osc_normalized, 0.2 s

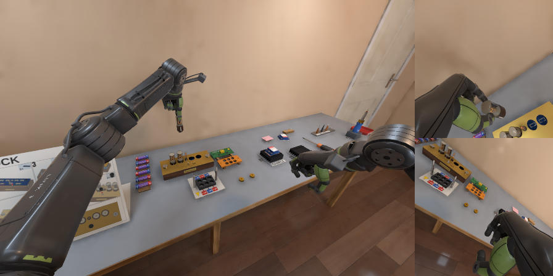R 481 -198 977, -1 -1 -100, 86 51 -1, 17, tips 17 24 106, 17 70 108, 6 44 74, -10 41 66, -22 39 60. L 690 277 1064, 1 0 -100, -82 -57 -1, 13, tips 16 -26 124, 16 -64 126, 6 -45 62, -10 -43 56, -22 -42 51. Base. Camera 112 18 1327, 84 18 -52, 21 -98 0

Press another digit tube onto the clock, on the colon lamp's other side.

[0.000, 0.000, 0.000, 0.000, 0.000, 0.000, 0.63, 0.000, 0.000, 0.000, 0.000, 0.000, 0.000, 0.000, 0.000, 0.000, 0.000, 0.000, 0.000, 0.000, 0.000, 0.000, -0.002, 0.002, 0.001, 0.000, 0.000, 0.000, 1.00, 0.000, 0.000, 0.000, 0.000, 0.000, 0.000, 0.000, 0.000, 0.000, 0.000, 0.000, 0.000, 0.000, 0.000, 0.000, 0.001, -0.002, 0.000]
